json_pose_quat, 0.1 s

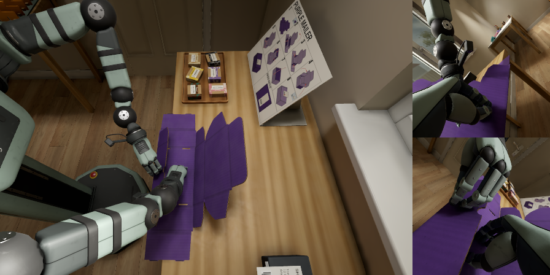R 512 -57 795, 0 0 -100, 24 97 0, 29, tips 13 19 104, 18 59 105, 3 61 105, -10 61 102. L 436 -29 822, 20 -37 -91, -45 79 -42, 0, tips 12 -35 104, 18 -43 106, 3 -41 105, -10 -39 101. Base. Camera 599 -265 1476, 3 48 -88, 100 -7 0
{"right": {"position": [0.512, -0.057, 0.795], "rotation": [0.001, 0.121, 0.993, 0.001], "gripper": 0.029, "thumb": [0.013, 0.019, 0.104], "index": [0.018, 0.059, 0.105], "middle": [0.003, 0.061, 0.105], "ring": [-0.010, 0.061, 0.102]}, "left": {"position": [0.436, -0.029, 0.822], "rotation": [0.052, -0.249, 0.944, -0.211], "gripper": 0.000, "thumb": [0.012, -0.035, 0.104], "index": [0.018, -0.043, 0.106], "middle": [0.003, -0.041, 0.105], "ring": [-0.010, -0.039, 0.101]}, "base": [0.000, 0.000, 0.000]}

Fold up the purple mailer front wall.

{"right": {"position": [0.510, -0.060, 0.779], "rotation": [-0.004, 0.122, 0.992, -0.012], "gripper": 0.036, "thumb": [0.014, 0.020, 0.105], "index": [0.018, 0.072, 0.106], "middle": [0.003, 0.064, 0.106]}, "left": {"position": [0.433, -0.028, 0.822], "rotation": [0.051, -0.250, 0.942, -0.220], "gripper": 0.001, "thumb": [0.013, -0.038, 0.103], "index": [0.017, -0.039, 0.104], "middle": [0.003, -0.040, 0.104], "ring": [-0.010, -0.042, 0.102]}}
